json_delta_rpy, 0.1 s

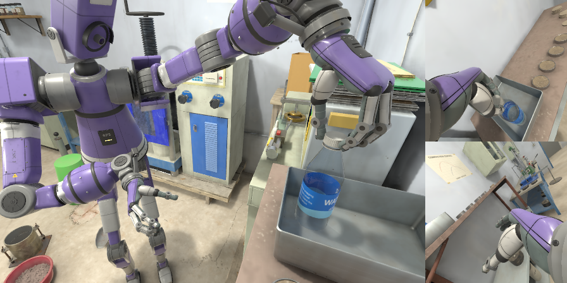R 425 139 5, 60 77 -22, 79 -61 0, 89, tips 15 -5 125, 21 99 126, 4 99 125, -12 99 122. L 655 385 295, 1 0 -100, -97 -24 -1, 23, tips 16 -27 125, 21 -64 125, 4 -66 125, -13 -60 121. Camera 843 115 442, -81 32 -49, 37 93 -1

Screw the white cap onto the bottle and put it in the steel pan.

{"left": {"grip": 0.27, "thumb": {"thumb_x": 0.1, "thumb_y": 1.3, "thumb_z": 0.2}, "index": {"index_x": 0.2, "index_y": -0.9, "index_z": 0.1}, "middle": {"middle_x": -0.2, "middle_y": -1.3, "middle_z": 0.1}, "ring": {"ring_x": 0.0, "ring_y": -1.1, "ring_z": 0.0}}}
